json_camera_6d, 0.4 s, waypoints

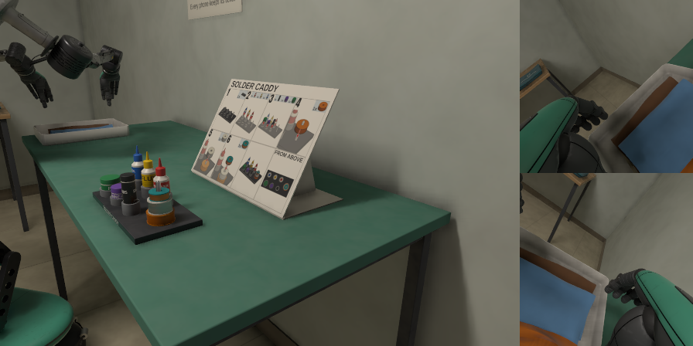R -630 -303 1529, -9 91 41, -48 -40 78, 87, tips 15 -4 124, 21 97 126, 4 98 126, -13 97 122, -28 96 106. L -834 -281 1452, 11 89 45, 31 40 -86, 87, tips 15 4 124, 21 -98 126, 4 -98 126, -13 -97 122, -27 -95 107. Base. Camera 334, 0 -95 -30
{"right": {"position": [-0.630, -0.303, 1.529], "rotation": [-0.874, 0.127, -0.468, -0.478, -0.397, 0.784], "gripper": 0.087, "thumb": [0.015, -0.004, 0.124], "index": [0.021, 0.097, 0.126], "middle": [0.004, 0.098, 0.126], "ring": [-0.013, 0.097, 0.122], "little": [-0.028, 0.096, 0.106]}, "left": {"position": [-0.834, -0.281, 1.452], "rotation": [0.944, -0.235, 0.232, 0.311, 0.400, -0.862], "gripper": 0.087, "thumb": [0.015, 0.004, 0.124], "index": [0.021, -0.098, 0.126], "middle": [0.004, -0.098, 0.126], "ring": [-0.013, -0.097, 0.122], "little": [-0.027, -0.095, 0.107]}, "base": [0.000, 0.000, 0.000]}

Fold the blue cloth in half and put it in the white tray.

{"right": {"position": [-0.630, -0.311, 1.504], "rotation": [-0.930, 0.077, -0.360, -0.354, -0.453, 0.818], "gripper": 0.096, "thumb": [0.016, -0.012, 0.123], "index": [0.021, 0.106, 0.124], "middle": [0.004, 0.106, 0.126], "ring": [-0.012, 0.107, 0.122], "little": [-0.028, 0.104, 0.102]}, "left": {"position": [-0.869, -0.300, 1.458], "rotation": [0.965, -0.206, 0.159, 0.238, 0.447, -0.862], "gripper": 0.096, "thumb": [0.015, 0.013, 0.123], "index": [0.021, -0.106, 0.124], "middle": [0.004, -0.106, 0.126], "ring": [-0.013, -0.107, 0.121], "little": [-0.028, -0.105, 0.102]}, "base": [0.000, 0.000, 0.001]}
